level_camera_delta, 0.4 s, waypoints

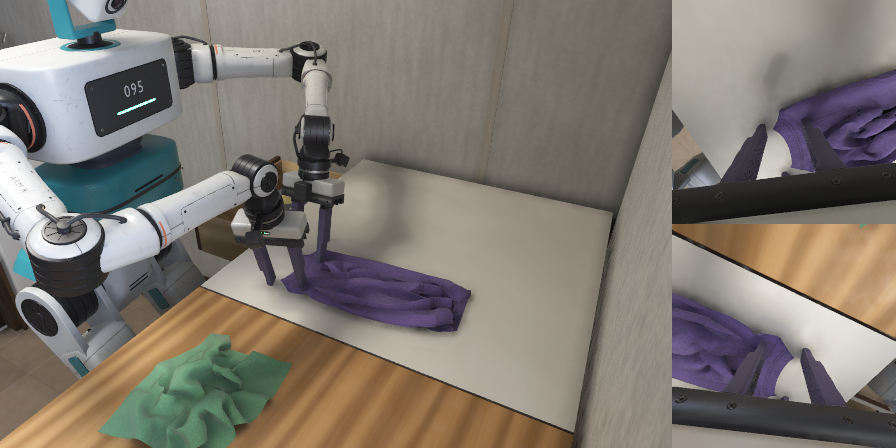R -102 600 800, 13 97 21, -97 7 24, 54. L -62 601 897, -8 97 -23, 83 -6 -56, 54. Base. Camera 1417, 0 51 86, 100 1 0

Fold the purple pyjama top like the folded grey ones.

R503502498500500500487 L504503499500500500486 B500500500
